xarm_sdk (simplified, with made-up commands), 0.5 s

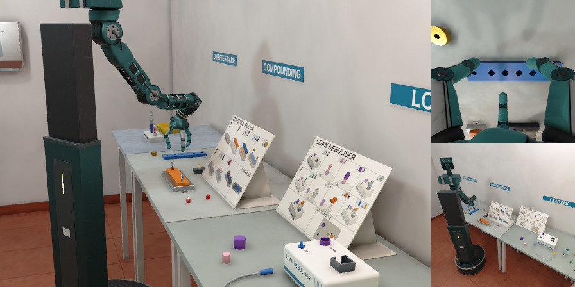R 504 -10 52, 0 0 -100, 45 -89 0, 92, tips 0 -54 153, 47 27 152, -47 27 153. Base. Camera -1305 -1664 655, 76 60 -23, 62 -78 0
arm.set_servo_cartesian([503.9, -9.6, 51.8, 179.8, 0.1, 26.9])
arm.set_gripper_position(527)
arm.move_thumb(0.0, -54.2, 152.6)
arm.move_index(46.8, 27.0, 152.3)
arm.move_middle(-47.0, 27.1, 152.8)
base.move(0.0, 0.0, 0.0)

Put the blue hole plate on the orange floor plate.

arm.set_servo_cartesian([504.2, -10.7, 15.2, 179.8, 0.1, 26.9])
arm.set_gripper_position(530)
arm.move_thumb(0.0, -54.2, 152.7)
arm.move_index(46.7, 27.4, 152.2)
arm.move_middle(-46.9, 27.1, 152.9)
base.move(-0.2, 0.0, 0.0)
